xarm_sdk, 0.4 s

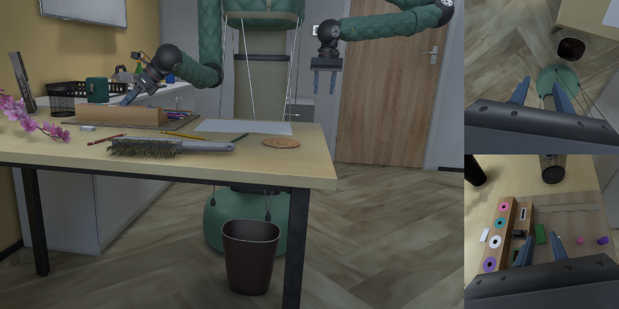R 657 -367 802, 15 -69 -71, -98 -21 0, 32. L 383 292 842, 0 0 -100, 0 -100 0, 46. Base. Camera 1739 190 958, -95 -17 -27, -18 98 2
right.set_servo_cartesian([657.3, -366.6, 801.8, -179.8, -45.1, -78.1])
right.set_gripper_position(247)
left.set_servo_cartesian([382.6, 291.7, 841.5, 179.8, 0.2, 0.1])
left.set_gripper_position(353)
base.move(0.0, 0.0, 0.0)

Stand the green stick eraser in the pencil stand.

right.set_servo_cartesian([661.9, -369.5, 775.7, -179.9, -45.1, -78.0])
left.set_servo_cartesian([382.6, 291.6, 841.7, 179.7, 0.2, 0.1])
